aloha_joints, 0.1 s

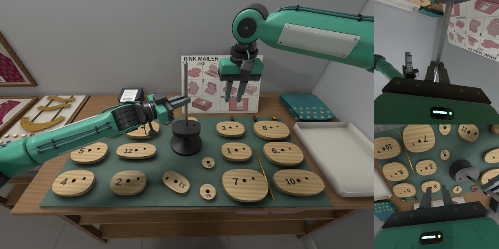R joints 109 36 -95 99 106 -93 63, 578 -145 1092, 1 0 -100, -1 100 0, 26. L joints 63 44 -73 113 27 -8 43, 620 7 1056, 50 -87 0, 87 50 0, 11. Torso joints 603. Base. Head 0 44. Camera 138 0 1398, 72 0 -70, 0 -100 0
[1.094, 0.768, -1.266, 1.975, 0.478, -0.132, 0.756, 0.10, 1.905, 0.621, -1.656, 1.730, 1.847, -1.631, 1.097, 0.24, 0.603, 0.000, 0.000, 0.000, 0.003, 0.766]

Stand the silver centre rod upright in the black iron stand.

[1.088, 0.767, -1.266, 1.971, 0.475, -0.127, 0.754, 0.00, 1.905, 0.620, -1.656, 1.728, 1.847, -1.631, 1.096, 0.24, 0.603, 0.000, 0.000, 0.000, 0.006, 0.767]
